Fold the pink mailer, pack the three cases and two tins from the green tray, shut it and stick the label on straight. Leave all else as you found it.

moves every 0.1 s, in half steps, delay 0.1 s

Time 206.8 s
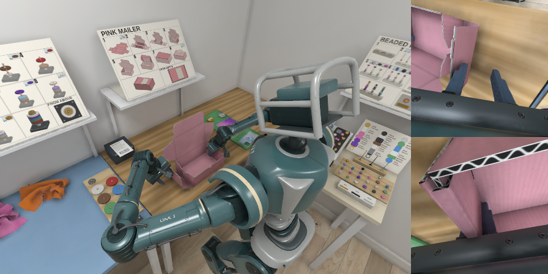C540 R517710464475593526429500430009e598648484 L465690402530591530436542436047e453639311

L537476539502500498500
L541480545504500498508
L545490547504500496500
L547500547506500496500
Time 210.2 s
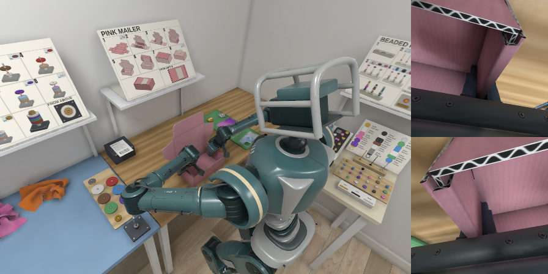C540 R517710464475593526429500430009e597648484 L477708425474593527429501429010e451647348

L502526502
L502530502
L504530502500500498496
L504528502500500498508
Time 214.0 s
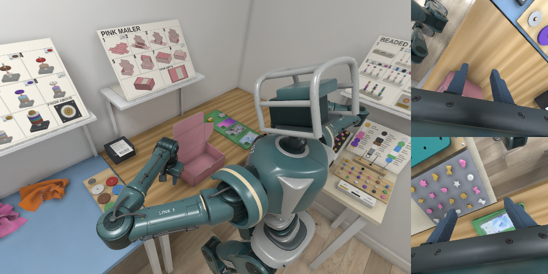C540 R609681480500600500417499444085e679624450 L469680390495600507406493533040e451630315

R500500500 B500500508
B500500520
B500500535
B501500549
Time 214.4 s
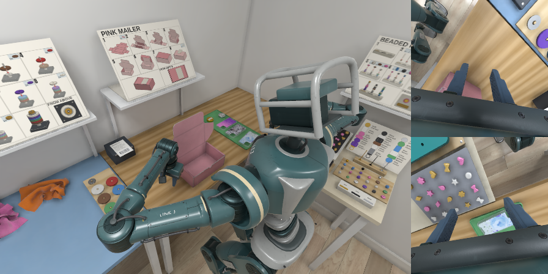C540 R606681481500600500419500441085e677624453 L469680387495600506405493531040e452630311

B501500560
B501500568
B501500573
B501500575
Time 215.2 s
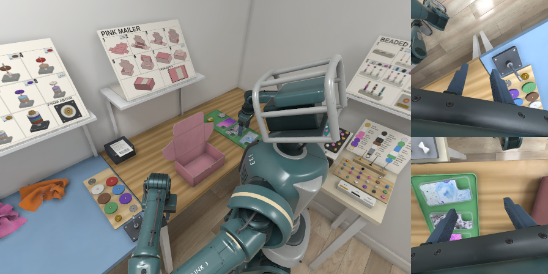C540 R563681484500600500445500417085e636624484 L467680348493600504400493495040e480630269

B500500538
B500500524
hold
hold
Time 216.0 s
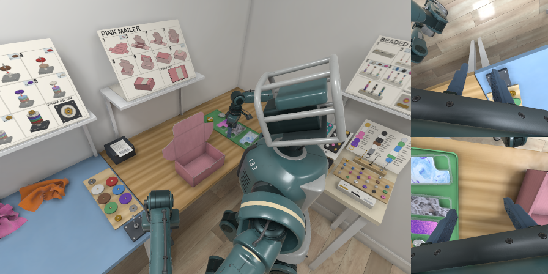C540 R546681481500600500457500410085e621624490 L470680333492600503402493481040e492630258

R530526580500430500500
R537532600500416500500
R537532598502414502500
R537532596502414502500e517500489
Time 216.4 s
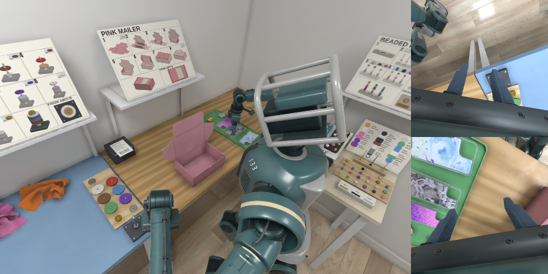C540 R550685491500600499487499401085e625623487 L470680333492600503402493481040e492630258

R537532598502414500500
R535530598502414500500
R535530590502418500500
R522518557502448502500
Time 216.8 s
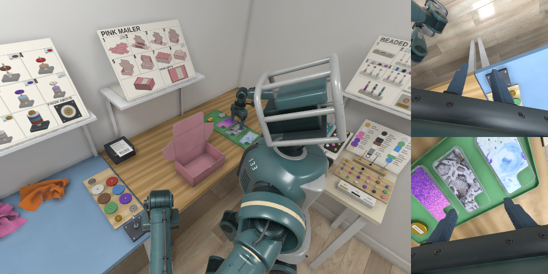C540 R558693514500600499554499416085e627622486 L470680333492600503402493481040e492630258

R508506522
R500500502502496500500
hold
hold
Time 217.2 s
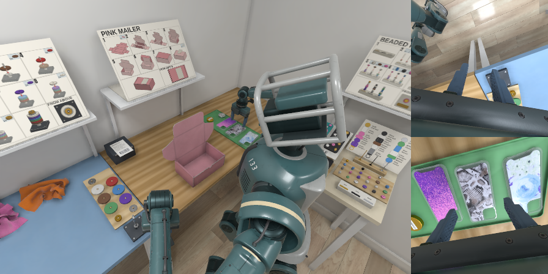C540 R561695521500600500572500431085e627622487 L470680333492600503402493481040e492630258

R496530498
R492556497
R494560496
R496548498
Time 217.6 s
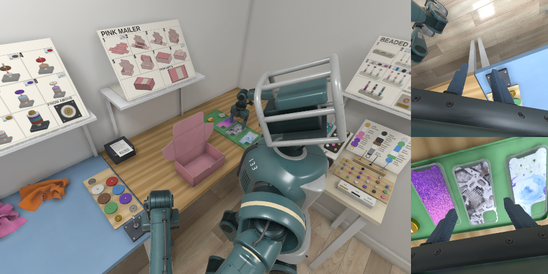C540 R561701521500600500572500431085e625623488 L470680333492600503402493481040e492630258

R498542498
R500538500
R500522500
R500508500
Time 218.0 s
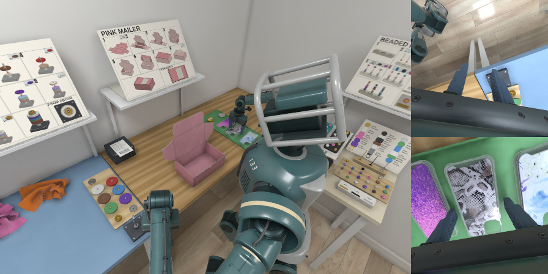C540 R560710521500600500572500431085e622623490 L470680333492600503402493481040e492630258

hold
R500500500500500500482
hold
hold
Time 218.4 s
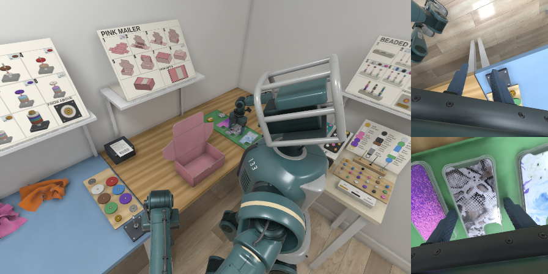C540 R560711521500600500572500431084e621623490 L470680333492600503402493481040e492630258

hold
hold
R498500502
hold
hold
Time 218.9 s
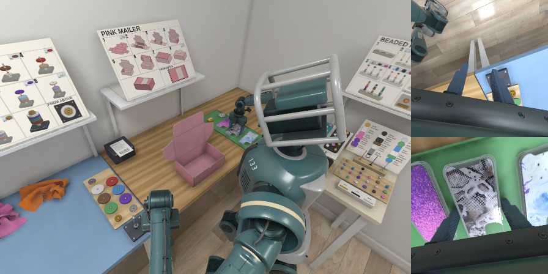C540 R560711521500600500572500431075e621623490 L470680333492600503402493481040e492630258

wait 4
R502498502
hold
hold
hold
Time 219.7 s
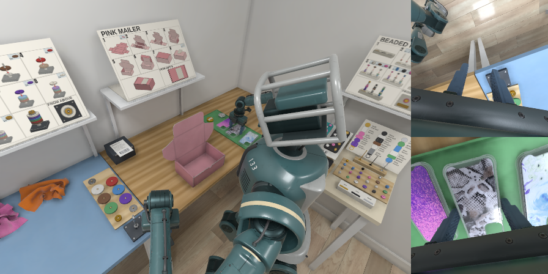C540 R560711521500600500572500431075e621623490 L470680333492600503402493481040e492630258

R498468496e514504493
R495438486
R480430451
R464444414
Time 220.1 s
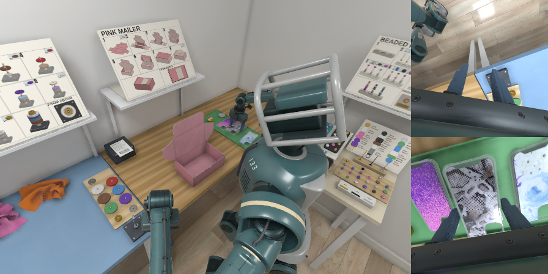C540 R560705520500600500572500431075e624623489 L470680333492600503402493481040e492629258

R454454391498502498500
R451460381
R449464379498502500500e475514516
R447466379
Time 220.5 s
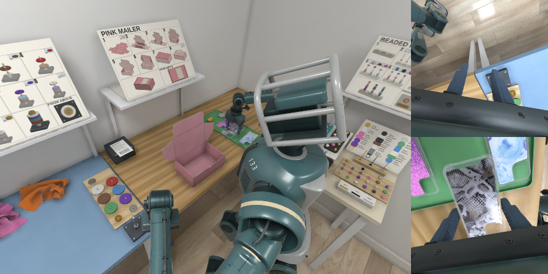C540 R550693496500600501571500430075e624623488 L470680333492600503402493481040e492630258

R441470382
R434476384
R424486389
R416492394
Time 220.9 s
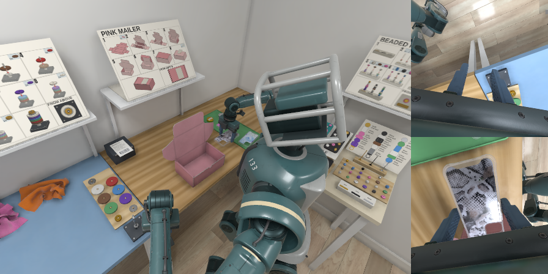C540 R537687472500600501571501430075e611626495 L470680333492600503402493481040e492630258

R409500400498502500500
R405504405
R403506407498500500500e343520489
R407510410e352514473
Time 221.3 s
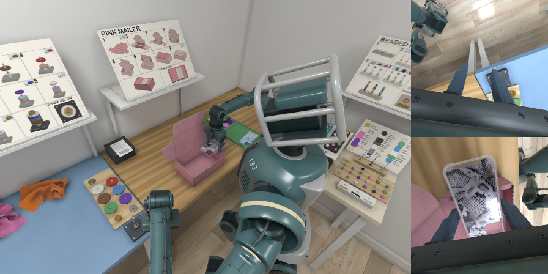C540 R517687451500600500570500429075e580631500 L470680333492600503402493481040e492630258

R427534431e390516470
R451562453e432530475
R476584480e471538484
R494592494
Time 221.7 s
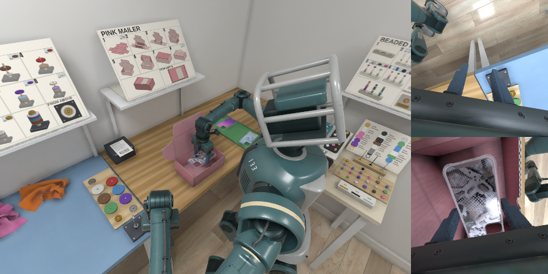C540 R503696438500600500571500429075e555636495 L470680333492600503402493481040e492630258

R500580502
R502560502500500500514
R500532502500500500511
hold
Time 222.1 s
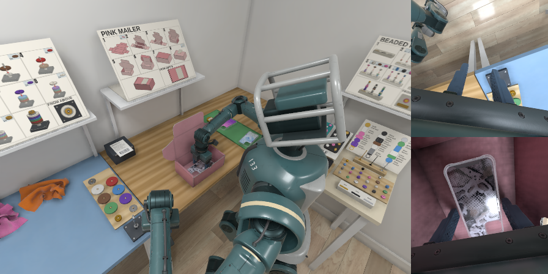C540 R503711438500600500571500429083e554643493 L470680333492600503402493481040e492630258

hold
hold
hold
R500446500
R502394502
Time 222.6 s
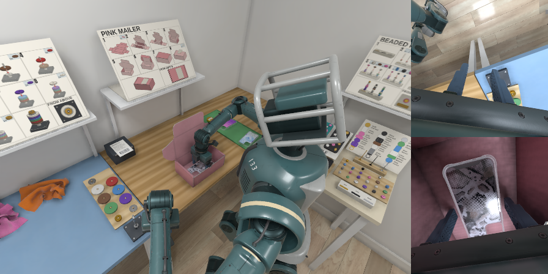C540 R503711438500600500571500429086e554643493 L470680333492600503402493481040e492630258

R515380515
R536400531
R562436560
R584470580
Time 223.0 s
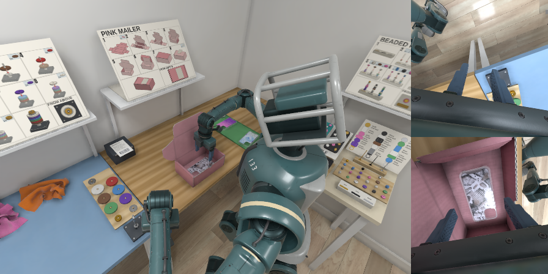C540 R508688443499600500571500429086e559635496 L470680333493600503402493481040e492630258

R595488591
R595492593
R589494598
R580496605
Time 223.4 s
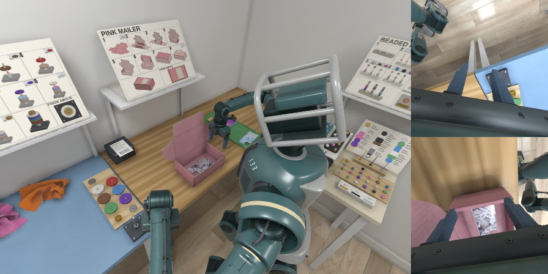C540 R525685459500600500571500429086e589630500 L470680333493600503402493481040e492630258

R564502612502500500500
R549508621502502500504e584486472
R533514626e553494478
R521518631502500500497e525502490
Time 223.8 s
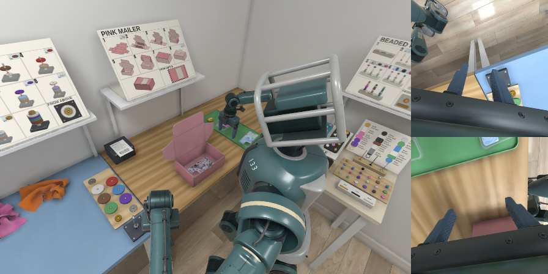C540 R540686486500600500570500429090e614625494 L470680333492600503402493481040e492630258

R515522631e504500498
R511520632e490500505
R511522632e479502510
R511522632e469506514
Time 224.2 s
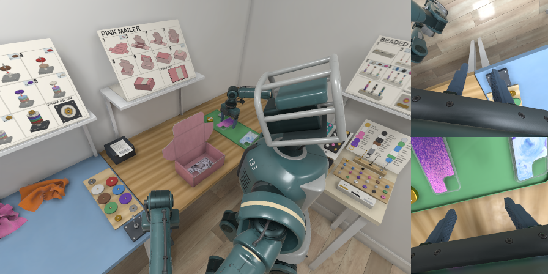C540 R544690510500600500570500429087e617625492 L470680333492600503402493481040e492629258

R511522630e459510517
R509520622
R504512578
R500504528
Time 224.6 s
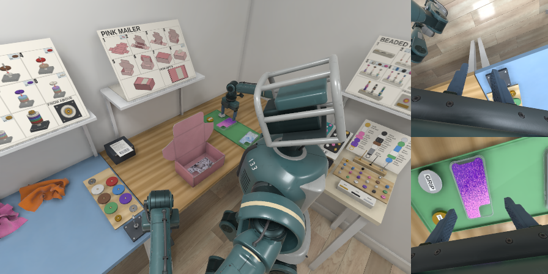C540 R547695539500600499570499429087e609627496 L470680333492600503402493481040e492630258

hold
hold
hold
hold
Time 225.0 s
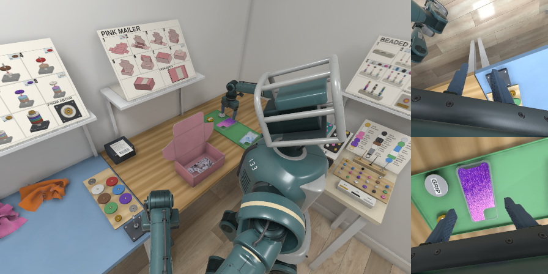C540 R547695540500600500570500429087e607627496 L470680333492600503402493481040e492630258

R496500500
R496502500
hold
hold
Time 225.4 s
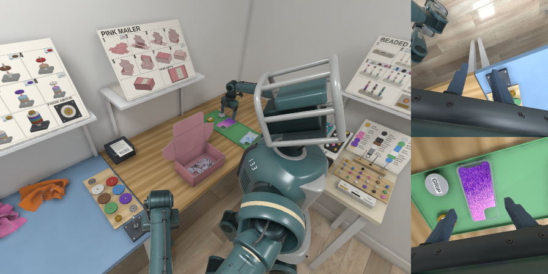C540 R546695540500600500570500429087e607627496 L470680333492600503402493481040e492630258

hold
R498528498
R498556494
R498562496
R500548498
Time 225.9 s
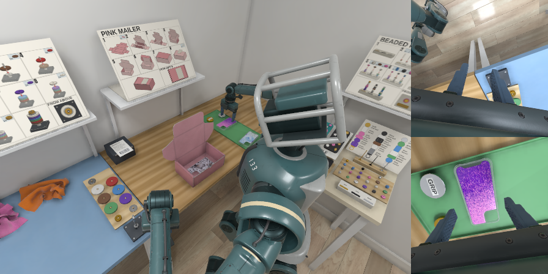C540 R546701540500600500570500429087e606628497 L470680333492600503402493481040e492630258

R500540500
R500536500
R500524500
hold
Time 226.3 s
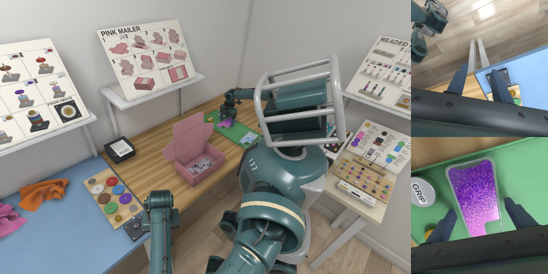C540 R546710540500600500570500429087e603629497 L470680333492600503402493481040e492630258

R500500500
R500500500500500500480
hold
R500500500
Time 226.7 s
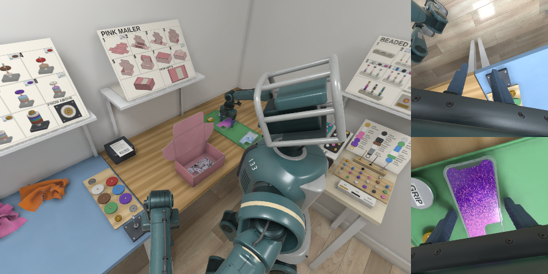C540 R546711540500600500570500429082e603629498 L470680333492600503402493481040e492630258

hold
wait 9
R502498500
hold
hold
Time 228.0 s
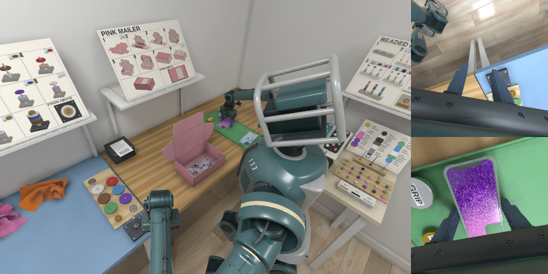C540 R546711540500600500570500429075e603629498 L470680333492600503402493481040e492630258

hold
R500466496
R497436482
R494430438
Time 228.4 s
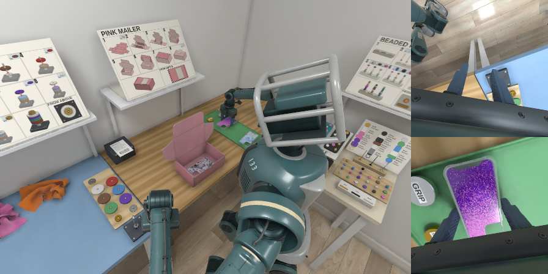C540 R546709539500600500570500429075e604629497 L470680333492600503402493481040e492630258

R490448392
R489460368
R488466361498500500500
R488468359e525498490
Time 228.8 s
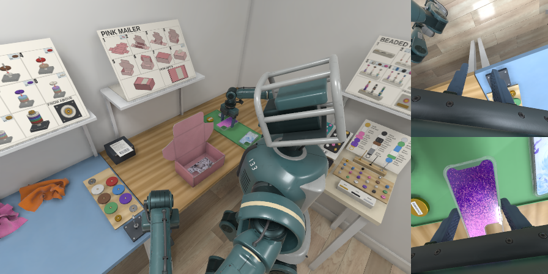C540 R544697521500600501570501429075e614625494 L470680333492600503402493481040e492630258

R486470359e512504495
R482470359e494506502
R478474359
R462478362
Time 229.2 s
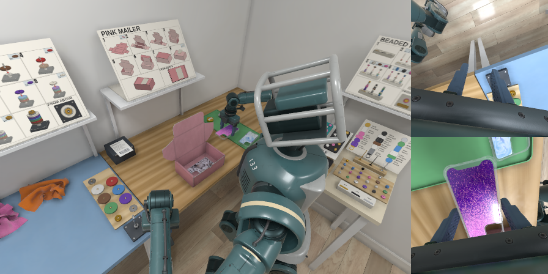C540 R541689488499600501570501429075e617625493 L470680333492600503402493481040e492630258

R443486370
R421496379496500498500
R408502388e337526524
R400504395e330520506
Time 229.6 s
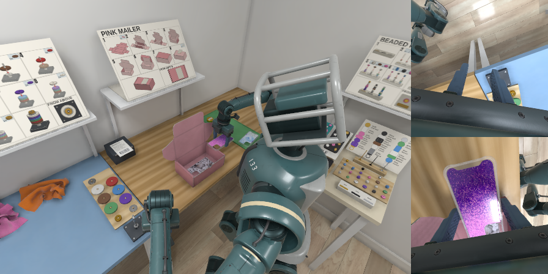C540 R527687462500600500570500429075e597629499 L470680333492600503402493481040e492630258

R399506401e335520486
R407522410e356524472
R422542425e385526466
R453570457
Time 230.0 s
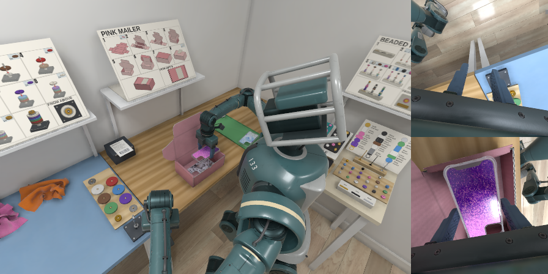C540 R507690442500600500570500429075e563633497 L470680333492600503402493481040e492629258

R483588485
R500584500
R502562502500500500514
R500532502500500500511
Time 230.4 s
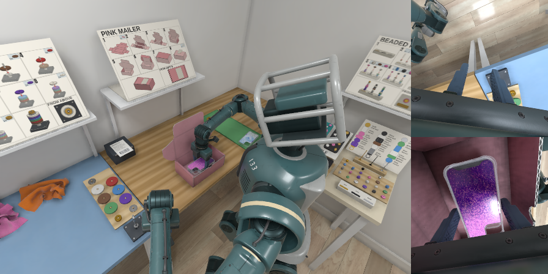C540 R503706438500600500570500429075e554641494 L470680333492600503402493481040e492630258

hold
R500502502
hold
hold
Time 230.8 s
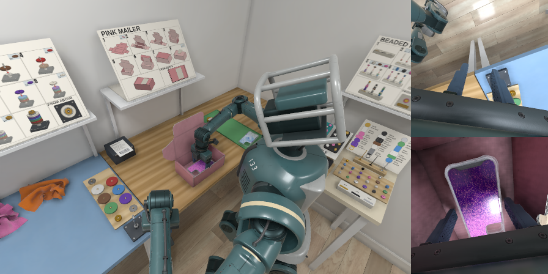C540 R503709438500600500570500429086e554643493 L470680333492600503402493481040e492630258

hold
R500442500
R504390506
R528386528500498500500
R558420554
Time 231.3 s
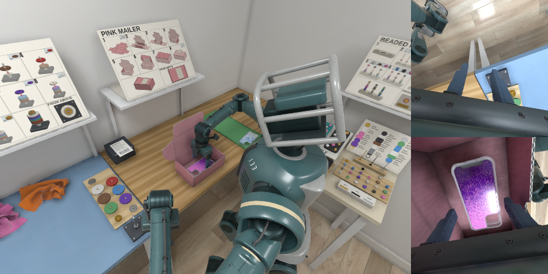C540 R503697439500600500570500429086e555638494 L470680333492600503402493481040e492630258

R582454578500498500500e625464533
R597478591500496500500e652468523
R601490597
R603494597500496498500
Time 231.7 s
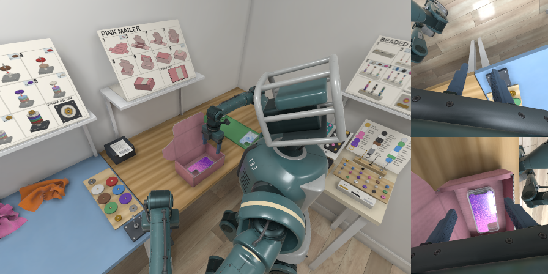C540 R516686451499600500571500430086e579631500 L470680333493600503402493481040e492630258

R605498595502496500500
R607504593502496500500
R609512588502496500500
R608520586500494498500e627478427
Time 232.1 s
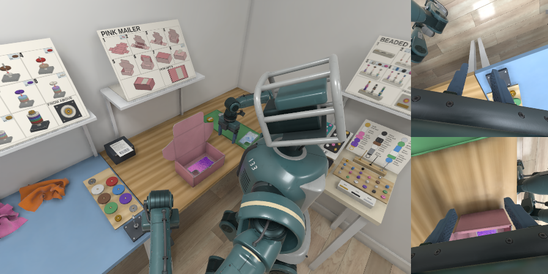C540 R541686473499600500573501432086e614625494 L470680333493600503402493481040e492630258

R608526584502494498500e607482424
R610530582502492500500e587482424
R610530582502492500500e567480431
R604530577502494500500e550486442
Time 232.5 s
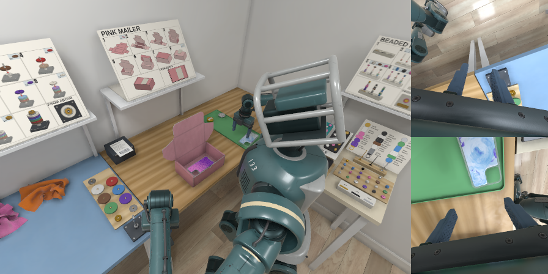C540 R564691491499600500576500435086e637621478 L470680333492600503402493481040e492630258

R566518549e528494466
R525506518
R500500502500498498500
hold
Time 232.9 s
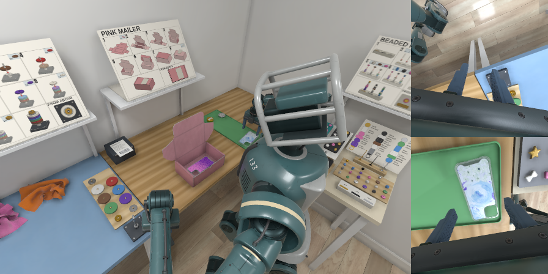C540 R579695501499600500578501437086e644619469 L470680333492600503402493481040e492629258

hold
hold
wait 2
R498500500
hold
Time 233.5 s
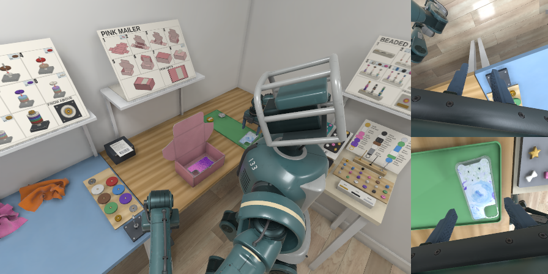C540 R578695501500600500578500438086e644619470 L470680333492600503402493481040e492629258

hold
hold
R500532500
R500562500
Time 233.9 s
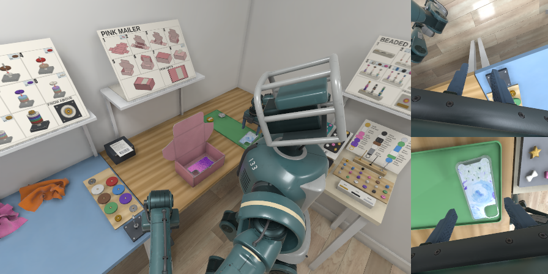C540 R578695501500600500578500438086e644619470 L470680333492600503402493481040e492629258

R502564500
R502546500
R500524500
hold
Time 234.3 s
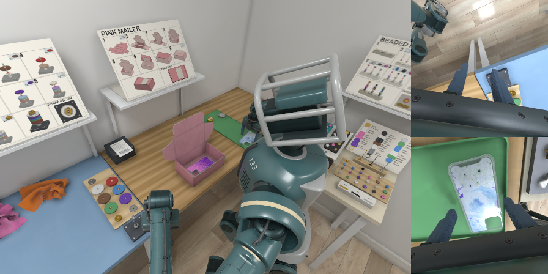C540 R578707501500600500579500438086e641619474 L470680333492600503402493481040e492629258

hold
R502500500
hold
R500506500
R500510500
R500510500e498508502
